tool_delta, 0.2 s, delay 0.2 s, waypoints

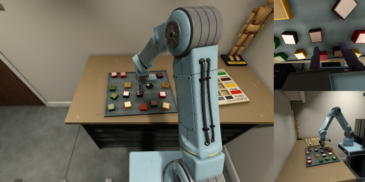R 27 579 490, 0 100 0, 98 0 19, 46. Base. Camera 662, 0 78 63, 100 0 0

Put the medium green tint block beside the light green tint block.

R481447499498500505500 B500499500
